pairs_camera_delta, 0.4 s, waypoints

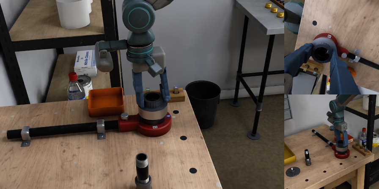R 2 17 875, 5 83 56, -98 15 -14, 53. Camera 594, -5 -83 -55

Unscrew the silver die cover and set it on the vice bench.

position x=+15 y=+9 z=-17 rotation rx=-2.9 ry=-44.9 rz=-30.2 grip=-10
